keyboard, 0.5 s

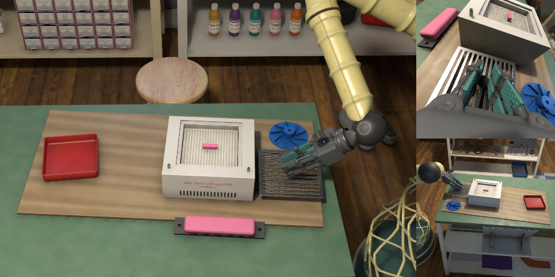R 245 1262 1175, -79 62 3, 4 1 100, 21. Base. Camera 1332, 1 70 71, 100 -2 0

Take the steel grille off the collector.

> f26 x8
